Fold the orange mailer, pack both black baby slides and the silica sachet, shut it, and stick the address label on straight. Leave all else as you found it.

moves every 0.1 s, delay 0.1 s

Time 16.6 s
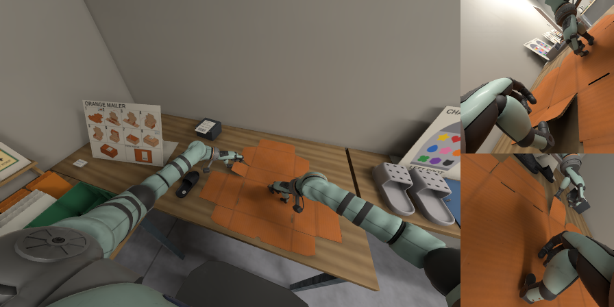C545 R547650333501600499432501574020t514516590i514560591m505537562e604590259 L505640371547588507413548488021t512484589i514438591m505464563e429603306

Ri498508505 L515487495499500501500t504496500
L517488494499500503500t504497501
Ri498508505 L516488495500500504500t502498501
Ri498509505 L517489494500500504500t501499501
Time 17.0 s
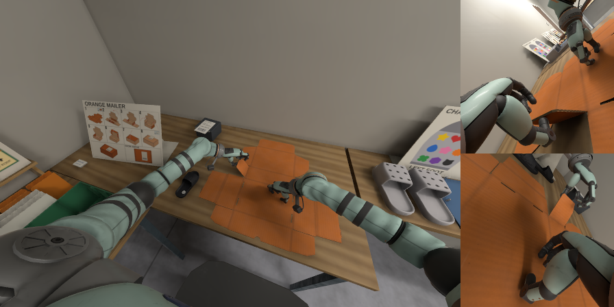C545 R546650333500600499432501574019t514517590i514561591m505537562e603590259 L511635369545589507412545487018t516481590i514438591m505464563e428601308

L520492493t499500501
L522495493499500501500t499501500
Ri498510505 L523498493499500502500t498501500
L523502493500500503500t499501500
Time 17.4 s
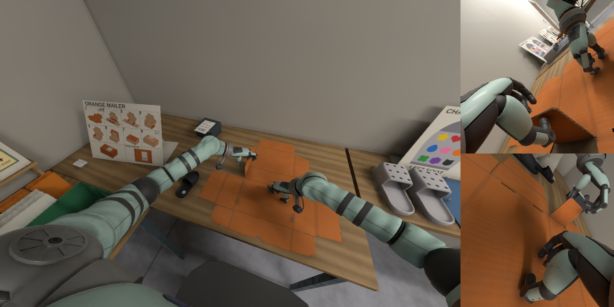C545 R546650333500600500432501574019t514517590i514561591m505537562e603590259 L520632366541591506410542487019t516482591i514438591m505464563e431600310

L523506492499500505500t499501500
Rt501499502i498510505 L523508493499499507500t499501500
Ri498511505 L522512493499500509500
L519514493499500509500
